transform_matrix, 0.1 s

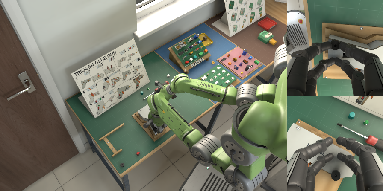R 574 -58 818, 52 13 -85, 25 -97 1, 6, tips 18 -11 147, 18 10 146, -18 11 146, -18 -11 146. L 464 79 811, -1 -7 -100, 98 -21 1, 12, tips 18 14 145, 18 -14 145, -18 -6 146, -18 4 146. Base. Camera 122 643 2009, 36 -46 -81, -80 -61 0
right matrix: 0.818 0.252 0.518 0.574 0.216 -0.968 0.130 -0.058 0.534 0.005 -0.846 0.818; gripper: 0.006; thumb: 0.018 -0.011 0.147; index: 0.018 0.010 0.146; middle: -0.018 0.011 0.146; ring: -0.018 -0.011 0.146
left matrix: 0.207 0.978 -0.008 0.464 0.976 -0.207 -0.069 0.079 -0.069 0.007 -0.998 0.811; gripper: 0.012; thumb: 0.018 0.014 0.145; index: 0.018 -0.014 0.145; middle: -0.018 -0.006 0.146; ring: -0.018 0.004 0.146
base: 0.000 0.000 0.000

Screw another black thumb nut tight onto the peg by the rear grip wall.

right matrix: 0.820 0.251 0.514 0.573 0.217 -0.968 0.128 -0.058 0.530 0.007 -0.848 0.812; index: 0.018 0.011 0.146; middle: -0.018 0.012 0.148; ring: -0.018 -0.014 0.148
left matrix: 0.378 0.925 -0.026 0.461 0.923 -0.379 -0.059 0.080 -0.065 -0.002 -0.998 0.811; gripper: 0.000; thumb: 0.018 -0.011 0.132; index: 0.018 0.021 0.124; middle: -0.018 0.032 0.120; ring: -0.018 -0.034 0.119
